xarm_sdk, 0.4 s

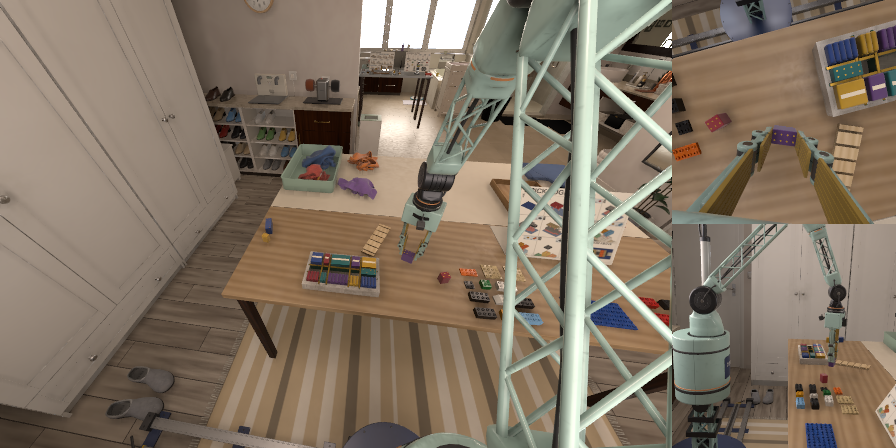R 694 7 91, 0 1 -100, 39 92 1, 45. Base. Camera 63 220 783, 73 10 -67, 13 -99 0
arm.set_servo_cartesian([694.0, 7.0, 91.4, 179.6, 0.1, 157.1])
arm.set_gripper_position(216)
base.move(0.0, 0.0, 0.0)

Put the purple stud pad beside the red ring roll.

arm.set_servo_cartesian([670.8, 97.2, 117.8, 179.9, 0.1, 163.1])
arm.set_gripper_position(170)
